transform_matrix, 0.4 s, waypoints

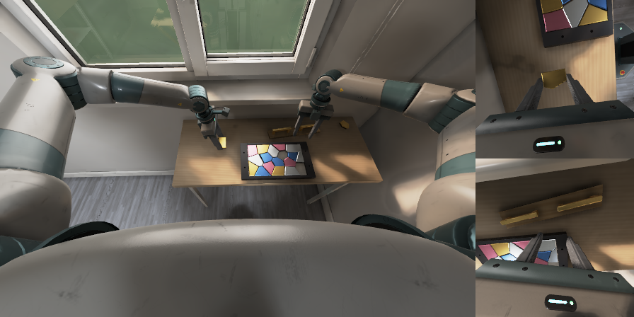R 579 -330 70, -15 4 -99, -25 -97 0, 63. L 551 72 65, -1 -20 -98, -100 2 0, 62. Base. Camera 121 -3 699, 47 -1 -88, -2 -100 0
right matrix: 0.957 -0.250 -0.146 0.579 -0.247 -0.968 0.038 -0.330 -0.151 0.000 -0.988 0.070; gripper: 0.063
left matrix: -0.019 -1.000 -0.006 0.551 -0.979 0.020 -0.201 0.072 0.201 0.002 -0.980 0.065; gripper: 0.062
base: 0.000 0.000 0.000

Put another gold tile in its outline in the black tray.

right matrix: 0.436 -0.899 -0.042 0.617 -0.894 -0.438 0.091 -0.421 -0.100 -0.002 -0.995 0.070
left matrix: -0.022 -1.000 -0.005 0.507 -0.979 0.023 -0.205 -0.067 0.205 0.000 -0.979 0.065; gripper: 0.052
